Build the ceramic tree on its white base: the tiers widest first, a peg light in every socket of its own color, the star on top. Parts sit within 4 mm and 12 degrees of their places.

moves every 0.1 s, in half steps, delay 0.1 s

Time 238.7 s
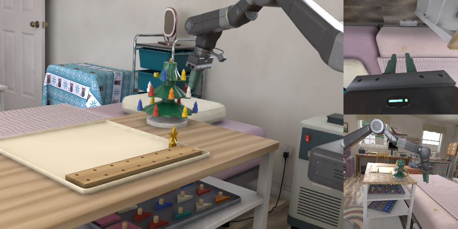C513 R522574687480597514443500418022e571484601

B507452500
B506462500
B503476500
B501490501
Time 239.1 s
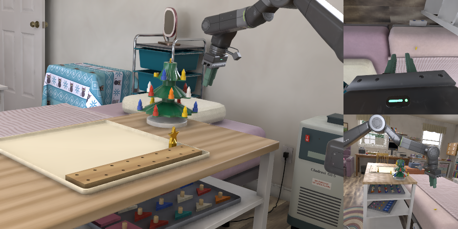C513 R535574703479597514443500418022e584485617

B503494506
B508487516
B513475528
B519465538
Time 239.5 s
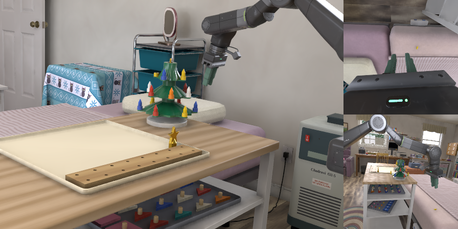C513 R534574705479597514445500416022e584485621

B524457546
B527452553
B529448559
B531445562
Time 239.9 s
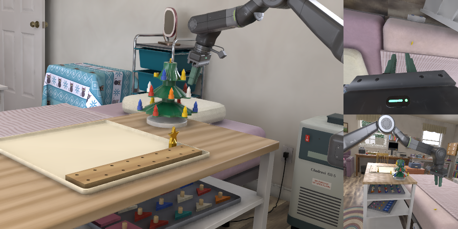C513 R518574708477597511457500410022e579485630

B532445563
B532446561
B530450557
B526455551
